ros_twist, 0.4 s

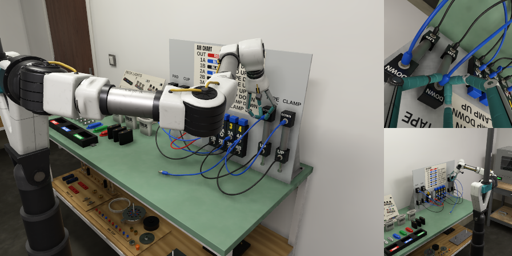R 722 -409 286, 46 6 -89, -13 99 0, 7, tips 0 -17 199, 5 4 198, -5 3 198. Base. Camera -223 -933 668, 67 63 -38, 69 -72 1

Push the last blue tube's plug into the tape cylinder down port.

twist: {linear: {x: 0.000, y: 0.000, z: 0.000}, angular: {x: 0.00, y: 0.00, z: 0.00}}
gripper: {position: 0.021}
thumb: {thumb_x: 0.000, thumb_y: 0.009, thumb_z: -0.005}
index: {index_x: -0.010, index_y: -0.006, index_z: -0.005}
middle: {middle_x: 0.006, middle_y: -0.008, middle_z: -0.004}
cmd_vel: {linear: {x: 0.000, y: 0.000}, angular: {z: 0.000}}
